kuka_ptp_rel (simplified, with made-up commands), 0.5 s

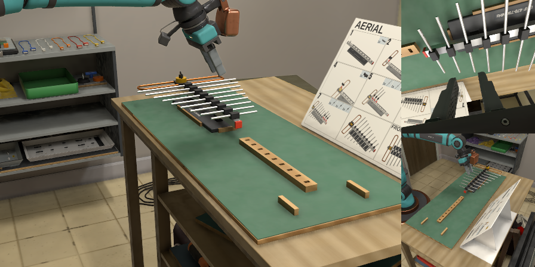R joints -11 1 95 -7 60 16, 751 115 172, 43 -2 -90, 5 100 0, 31. Base. Camera 145 -1099 502, 39 85 -35, 91 -42 -3

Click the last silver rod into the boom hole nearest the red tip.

PTP_REL {A1 -2.46, A2 0.41, A3 -2.00, A4 -1.24, A5 2.02, A6 2.55}
